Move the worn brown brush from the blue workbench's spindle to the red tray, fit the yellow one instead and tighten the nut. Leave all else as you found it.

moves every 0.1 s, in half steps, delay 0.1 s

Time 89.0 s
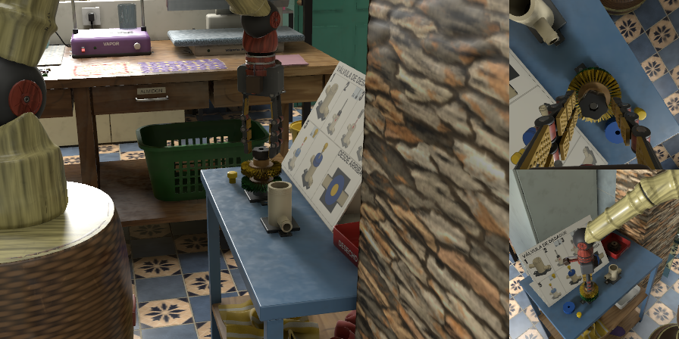C519 R504616627500600500407500537050e453482560

hold
hold
hold
R498496498500470500500
R498496498500436500500
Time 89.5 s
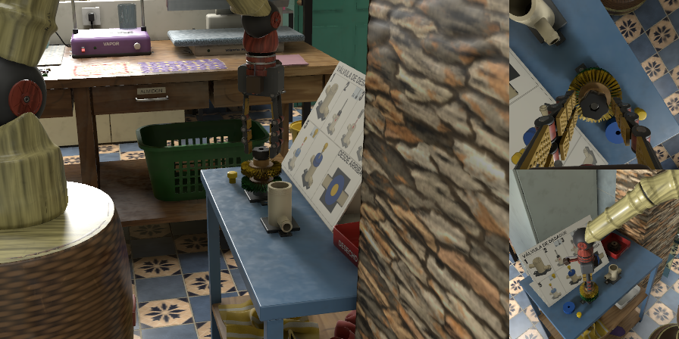C519 R504616627500600500406500535050e453482560

R498496498500408502500
R498496496500394502500
R500496496500388500500
R498496496502388500500
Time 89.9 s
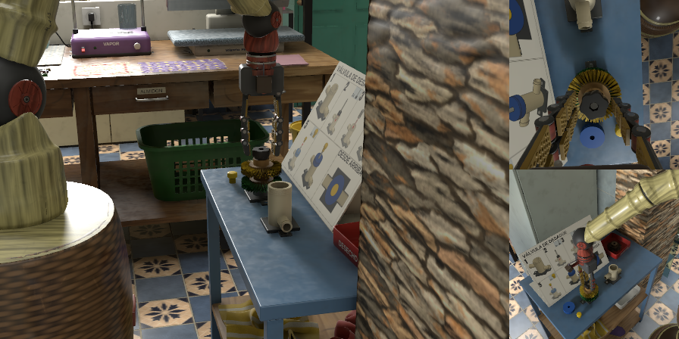C519 R504616627500600500406500467050e453482560

R498496498502388502500
R498496498500386500500
R500496498500386500500
R498498498500388500500
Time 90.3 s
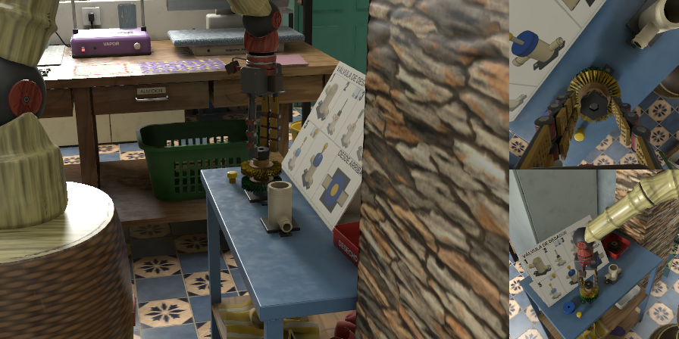C519 R504616627500600500461500408050e453482560

R498496498500388500500
R498496496500386500500
R498496496500386502500
R500496498500388502500
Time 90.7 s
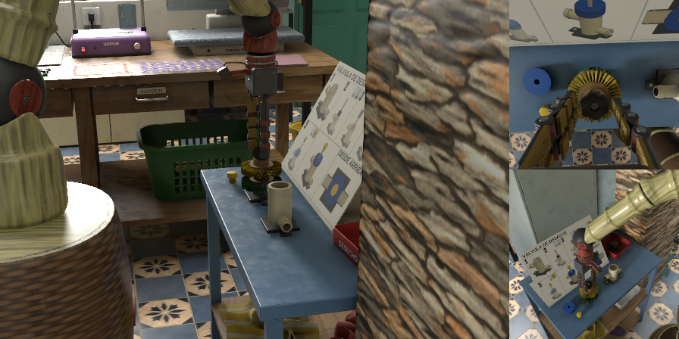C519 R504616627500600500542500409050e453482560

R500496498500388500500
R498496498502386500500
R498498496502386500500
R498496498500388500500
